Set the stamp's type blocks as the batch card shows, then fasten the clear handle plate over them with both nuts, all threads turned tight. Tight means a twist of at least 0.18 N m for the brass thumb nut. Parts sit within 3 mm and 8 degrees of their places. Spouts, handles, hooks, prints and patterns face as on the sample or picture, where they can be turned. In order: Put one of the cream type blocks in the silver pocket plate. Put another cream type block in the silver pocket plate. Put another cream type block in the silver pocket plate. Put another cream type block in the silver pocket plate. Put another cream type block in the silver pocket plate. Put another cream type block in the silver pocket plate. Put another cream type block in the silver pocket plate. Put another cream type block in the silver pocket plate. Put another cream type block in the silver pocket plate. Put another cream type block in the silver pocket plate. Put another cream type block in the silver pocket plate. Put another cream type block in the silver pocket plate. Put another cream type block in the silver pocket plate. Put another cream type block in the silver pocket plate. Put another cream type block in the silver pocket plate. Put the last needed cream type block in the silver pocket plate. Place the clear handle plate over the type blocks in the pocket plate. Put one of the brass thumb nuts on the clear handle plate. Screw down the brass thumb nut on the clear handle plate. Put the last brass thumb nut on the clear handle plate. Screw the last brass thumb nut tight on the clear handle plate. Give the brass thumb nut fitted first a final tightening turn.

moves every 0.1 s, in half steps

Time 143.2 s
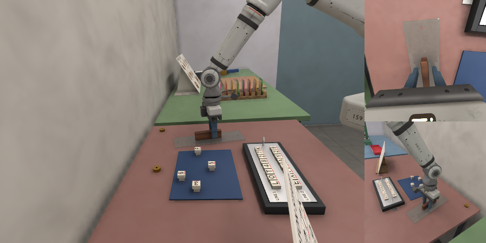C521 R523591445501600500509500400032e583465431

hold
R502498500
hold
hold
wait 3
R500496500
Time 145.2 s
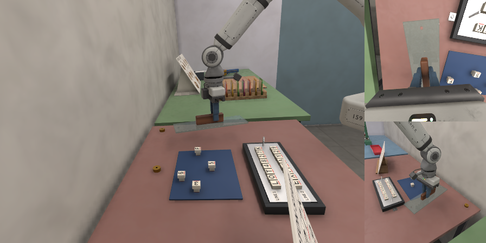C521 R526571441500600500519500402017e593451427

R553474416500442500500
R563490402500434500500
R564494396500428500500
R566498395500428500500
R566498395500428500500
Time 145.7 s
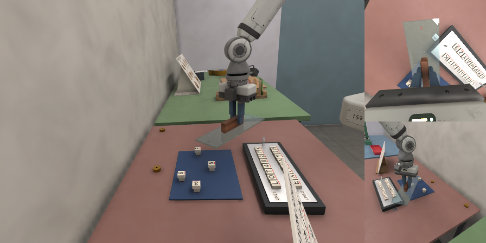C521 R542568415500600500572501431017e603440414

R564498396500430498500
R561500401500432498500
R553506414498440500500
R545512431498452500500
R530520454498468500500
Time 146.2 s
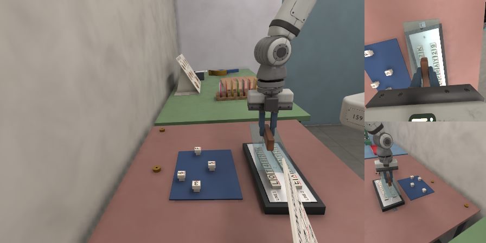C521 R557570391500600501598500482017e610436401

R515524473498482500500
R505518489500492500500
R503510497500498500500
hold
hold
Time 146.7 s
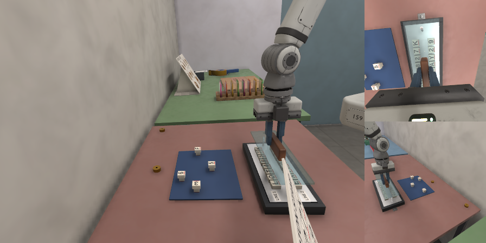C521 R559574387500600500600500491017e608438399

hold
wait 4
R500506500
R502512500
R502514500
R502516500
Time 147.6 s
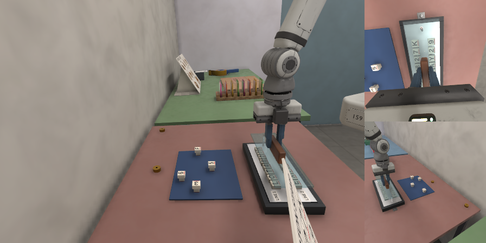C521 R559577387500600500600500491017e607439398

R500520500
R500522500
R500520500
R502518500
R500510500
